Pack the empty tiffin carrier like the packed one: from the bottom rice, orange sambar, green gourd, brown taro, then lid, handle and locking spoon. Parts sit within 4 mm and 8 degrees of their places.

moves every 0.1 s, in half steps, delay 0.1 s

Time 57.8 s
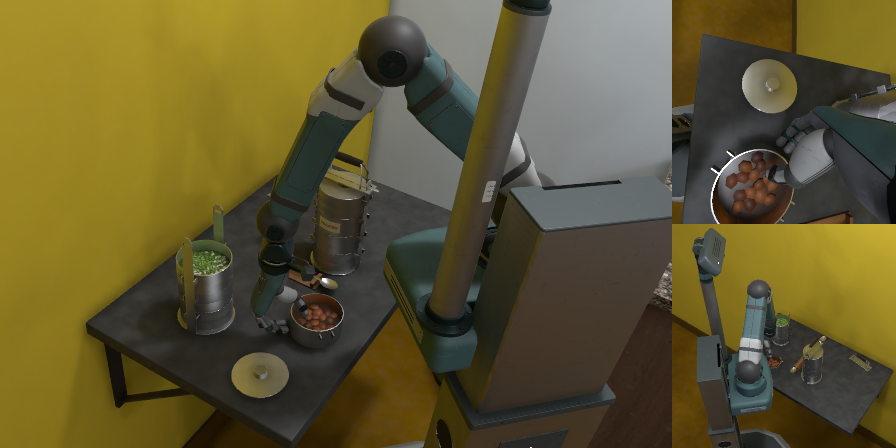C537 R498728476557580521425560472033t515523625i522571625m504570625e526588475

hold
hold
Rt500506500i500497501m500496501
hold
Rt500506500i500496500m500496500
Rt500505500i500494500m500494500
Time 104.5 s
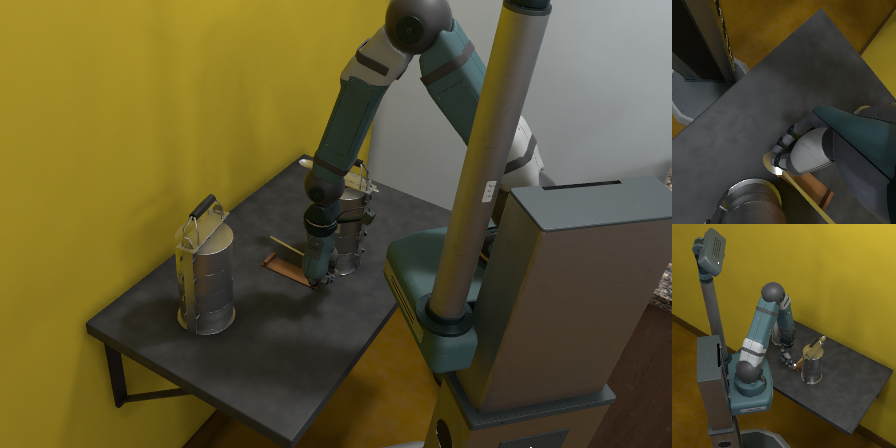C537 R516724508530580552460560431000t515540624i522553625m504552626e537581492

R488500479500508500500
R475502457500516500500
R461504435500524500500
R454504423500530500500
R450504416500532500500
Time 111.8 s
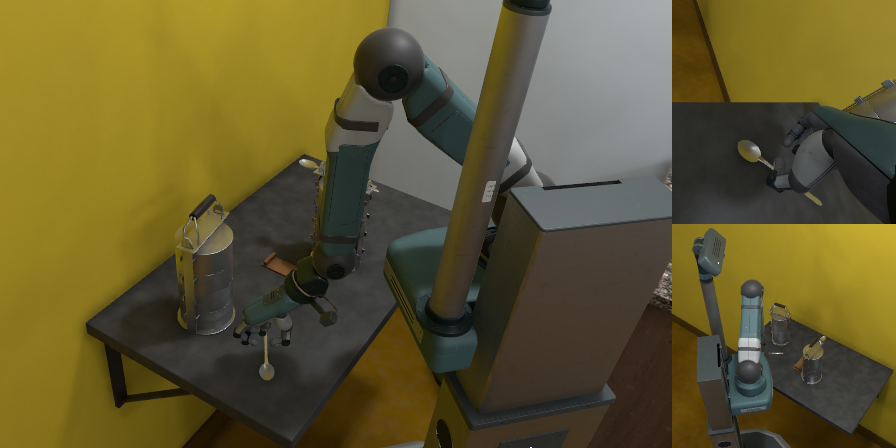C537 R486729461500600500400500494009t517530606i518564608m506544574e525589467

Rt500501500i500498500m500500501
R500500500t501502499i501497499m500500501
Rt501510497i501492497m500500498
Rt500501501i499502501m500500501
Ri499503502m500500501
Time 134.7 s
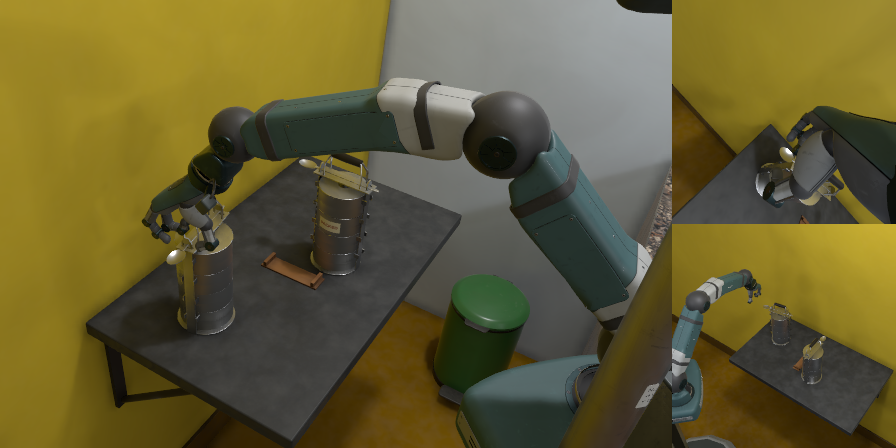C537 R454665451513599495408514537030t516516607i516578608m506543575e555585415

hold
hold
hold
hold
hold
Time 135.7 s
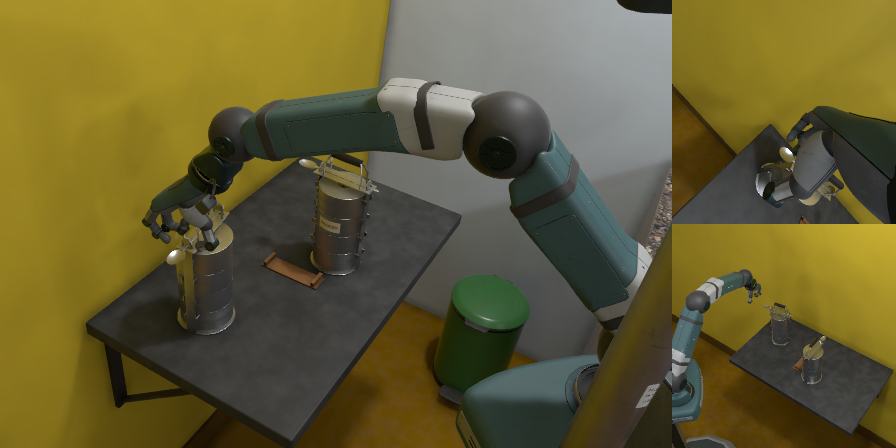C537 R454665451513599495408514537030t516516607i516578608m506543575e555585415

done
